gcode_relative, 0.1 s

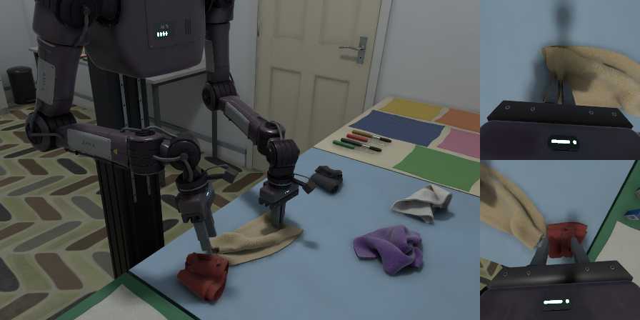R 382 -166 882, 26 5 -96, 48 -87 9, 44. L 409 85 798, 0 0 -100, -13 -99 0, 7. Base. Camera 852 -689 1425, -53 72 -45, 80 60 2

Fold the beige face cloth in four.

T2 G91 G1 X0.0 Y0.0 Z0.0 A0.0 B0.0 C0.0 S7.1
